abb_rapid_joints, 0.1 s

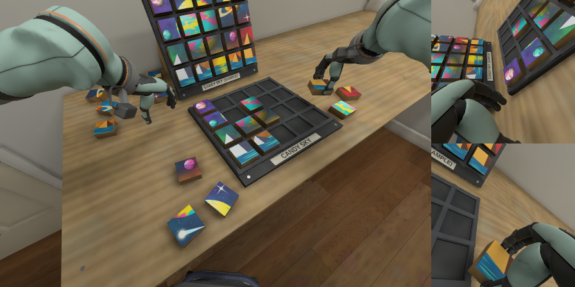R joints 94 69 -52 90 96 -92 68, 679 -255 75, 1 -1 -100, 100 4 1, 45, tips 13 10 104, 18 68 105, 3 68 105. L joints 102 79 -60 122 101 -86 61, 550 172 74, 9 16 -98, -85 53 1, 61, tips 13 -3 105, 18 -76 105, 3 -76 106. Torso joints 98. Base. Head 4 32. Camera 259 7 332, 61 6 -79, 7 -100 -3
T_ROB_R: MoveAbsJ [94.3,69.4,-51.6,90.5,96.1,-92.1,67.8], vmax, fine, tool0;
T_ROB_R: g_MoveTo 44.8;
T_ROB_R: Set_thumb [12.8,10.5,104.4];
T_ROB_R: Set_index [17.7,68.0,105.3];
T_ROB_R: Set_middle [3.0,67.9,105.2];
T_ROB_L: MoveAbsJ [101.8,78.7,-60.3,122.3,101.3,-86.4,61.2], vmax, fine, tool0;
T_ROB_L: g_MoveTo 60.9;
T_ROB_L: Set_thumb [12.9,-2.6,104.6];
T_ROB_L: Set_index [18.0,-76.1,105.4];
T_ROB_L: Set_middle [3.4,-76.1,105.8];
Set_torso [97.6];
Set_base [0.0,0.0,0.0];
Set_head [4.3,32.4];

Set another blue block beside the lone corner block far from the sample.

T_ROB_R: MoveAbsJ [91.6,72.0,-48.7,93.4,100.4,-89.1,58.7], vmax, fine, tool0;
T_ROB_R: g_MoveTo 30.4;
T_ROB_R: Set_thumb [13.7,27.8,101.5];
T_ROB_R: Set_index [17.4,57.7,104.2];
T_ROB_R: Set_middle [3.2,60.8,103.6];
T_ROB_L: MoveAbsJ [94.2,85.6,-54.8,117.8,108.7,-75.7,35.1], vmax, fine, tool0;
T_ROB_L: g_MoveTo 61.2;
T_ROB_L: Set_thumb [12.9,-2.4,104.6];
T_ROB_L: Set_index [18.0,-76.3,105.4];
T_ROB_L: Set_middle [3.4,-76.3,105.8];
Set_base [0.1,0.0,0.0];
Set_head [4.3,32.3];
